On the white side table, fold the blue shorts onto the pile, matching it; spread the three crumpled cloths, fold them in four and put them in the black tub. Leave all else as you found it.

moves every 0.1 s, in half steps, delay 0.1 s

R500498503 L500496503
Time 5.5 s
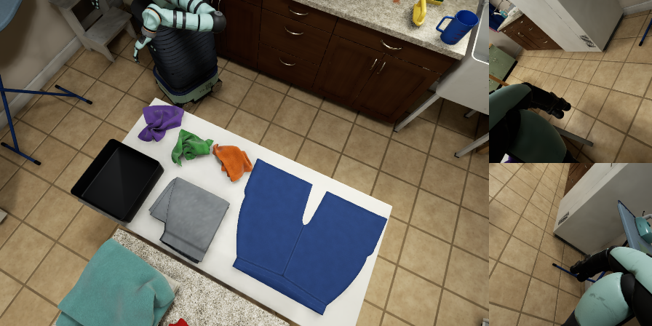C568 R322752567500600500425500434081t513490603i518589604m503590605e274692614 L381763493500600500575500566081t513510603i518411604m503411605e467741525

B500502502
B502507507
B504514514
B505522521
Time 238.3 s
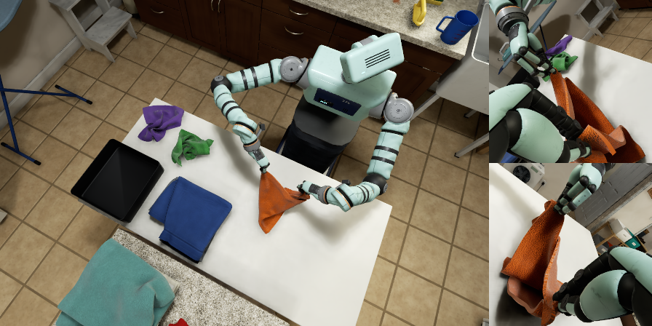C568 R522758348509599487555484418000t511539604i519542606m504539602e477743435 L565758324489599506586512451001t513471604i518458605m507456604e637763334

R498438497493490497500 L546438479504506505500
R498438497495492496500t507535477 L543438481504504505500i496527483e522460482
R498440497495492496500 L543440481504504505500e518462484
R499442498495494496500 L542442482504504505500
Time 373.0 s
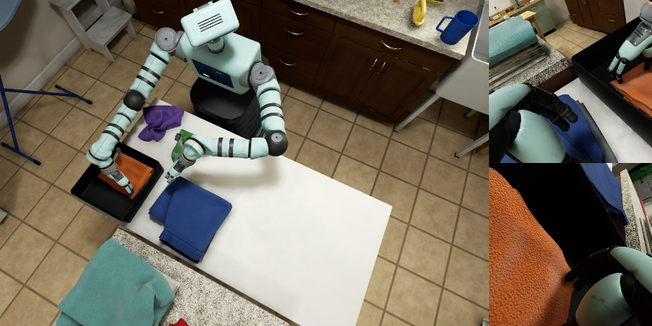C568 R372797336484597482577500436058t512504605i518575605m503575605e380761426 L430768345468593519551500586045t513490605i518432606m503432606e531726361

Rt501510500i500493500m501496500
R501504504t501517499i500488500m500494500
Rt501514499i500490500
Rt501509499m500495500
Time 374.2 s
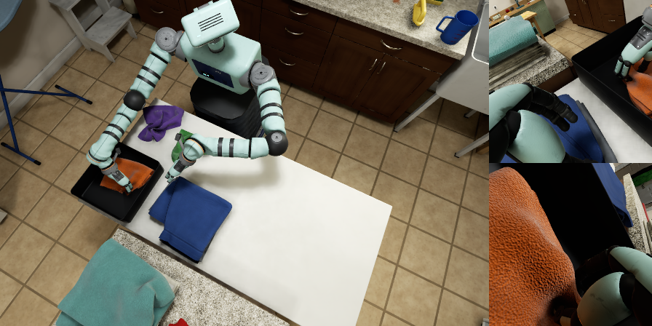C568 R371797336485597481578500437010t514531601i517554603m504554603e379761426 L430768346468593519551500586045t513490605i518432606m503432606e531726361

R494502509t503526486m500489496
R494504509t504528485i500476490m501487496
R494504509
R494502509
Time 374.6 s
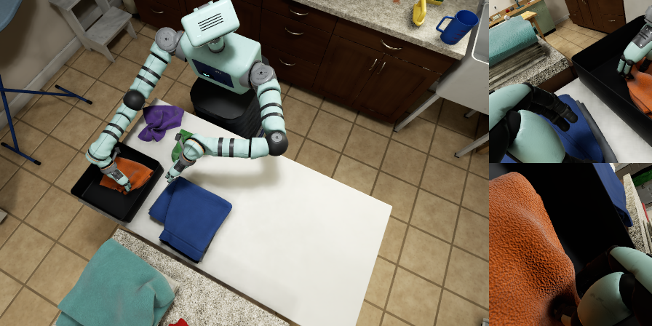C568 R370797337485597481578500437009t514531602i515553604m504553604e379761427 L430768346468593519551500586045t513490605i518432606m503432606e531726361

R494504509t503529484i501476489m500487495
R493504510t503530484i500475489
R493504510
R493504510t503531483m500486494
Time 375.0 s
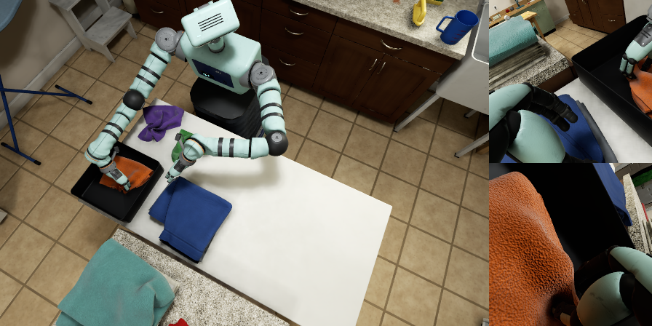C568 R369797338485597481578500438009t515531602i516552605m504552605e378762428 L430768346468593519551500586045t513490605i518432606m503432606e531726361

Ri500475488
Ri500474488
hold
Rm500486494
Rt503532482
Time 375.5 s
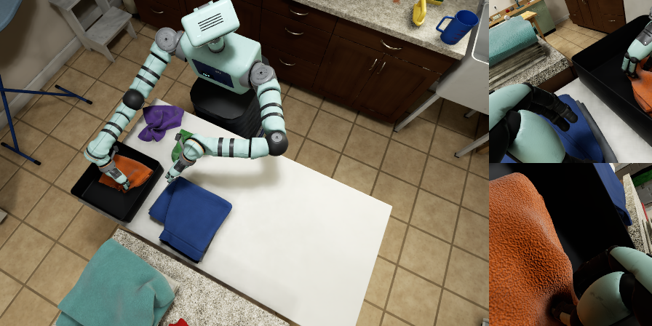C568 R369797338485597481578500437008t515530603i517552605m505551605e378762428 L430768346468593519551500586045t513490605i518432606m503432606e531726361

hold
Rm500485493
Ri499474487
Rt503533481
Ri499474487
R499504506
R502496506
R506484505
R509474506
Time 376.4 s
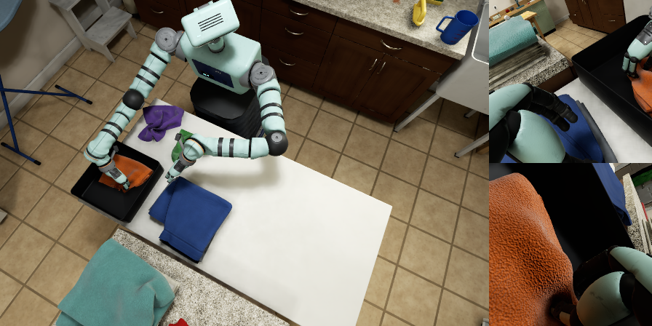C568 R369796339485597481578500437008t516530603i518551605m506551605e378762428 L430768345468593519551500586045t513490605i518432606m503432606e531726361

R513464508
R515460511498500501500
R514460512495500504500
R513464515495500504500
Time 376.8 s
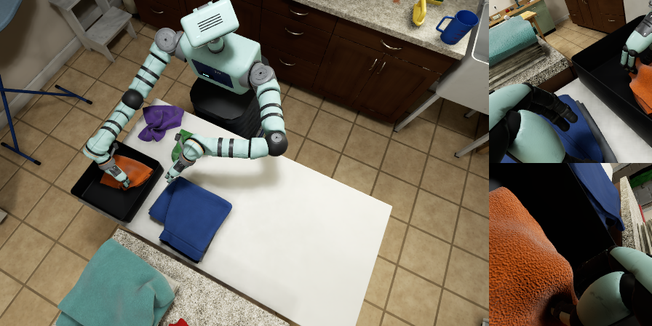C568 R372789340484597480578501437008t516530603i518551605m506551605e376763430 L430768345468593519551500586045t513490605i518432606m503432606e532726361

R513466518495500504500
R513470518495500504500
R512476516497500502500
R507484510
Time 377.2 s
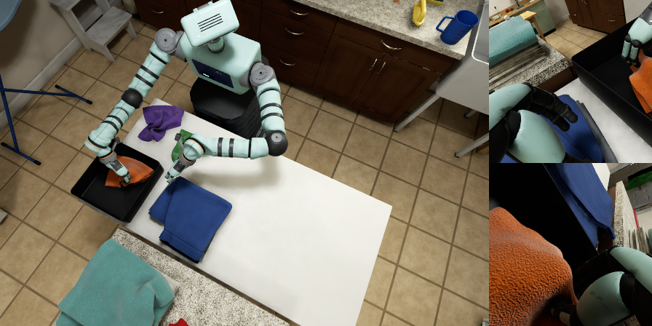C568 R374782343480595477578501437008t516530603i518551605m506551605e374766433 L430768345468593519551500586045t513490605i518432606m503432606e532726361

hold
hold
hold
hold
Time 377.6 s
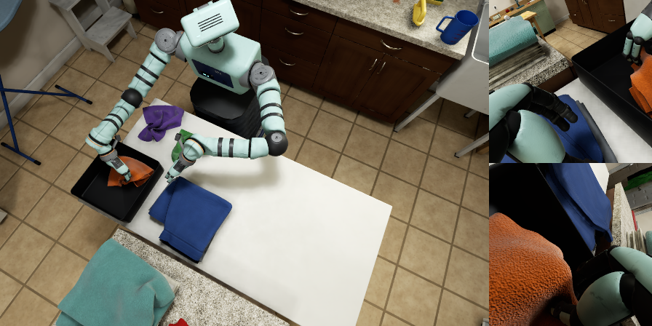C568 R375782343481595477578500437008t516530603i518551605m506551605e374766433 L430768345468593519551500586045t513490605i518432606m503432606e531726361

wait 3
R500502507
R501510512500498497500
R501514514504500495500
R499516516505500496500
